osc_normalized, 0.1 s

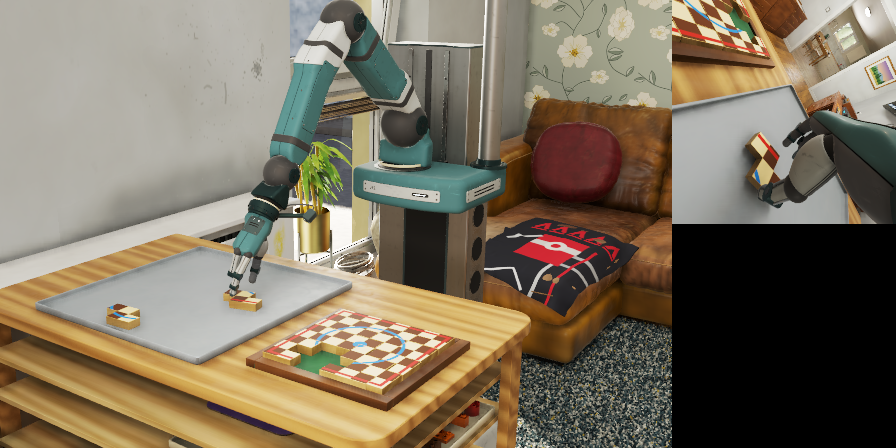R 617 -32 49, 6 -23 -97, 97 24 0, 44, tips 15 6 124, 15 87 125, 7 43 74. Base. Camera 1786 1024 610, -79 -56 -27, -58 82 0

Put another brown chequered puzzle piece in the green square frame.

[0.002, 0.002, -0.034, 0.006, 0.007, -0.006, 0.09, 0.000, 0.000, 0.000, 0.000, 0.000, 0.000, 0.000, 0.000, 0.000, 0.000, 0.000, 0.000]
